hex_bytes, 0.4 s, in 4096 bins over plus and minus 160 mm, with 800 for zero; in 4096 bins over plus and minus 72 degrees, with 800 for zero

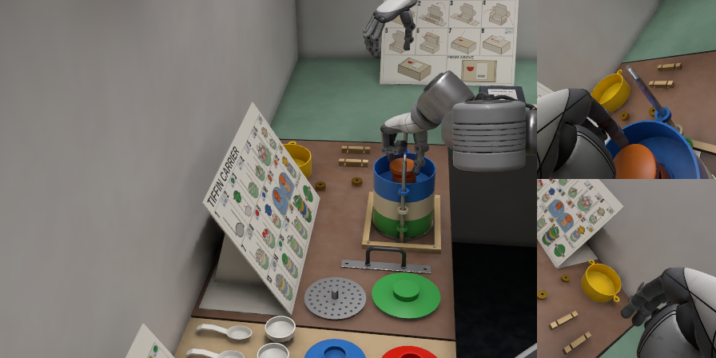R 271 666 1667, 0 100 0, -97 0 -24, 71, tips 11 7 134, 25 95 136, 6 95 135, -11 96 131. L 244 785 1298, -1 100 2, 64 2 -77, 38, tips 12 -12 134, 16 -86 136, 7 -47 77, -11 -44 68. Base. Camera 950, -4 53 85, 100 7 0

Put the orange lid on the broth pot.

8008008008008008004F880080080080080080080080080080080080080C82385D800800800A84800800800800800800800800800800800800800800800
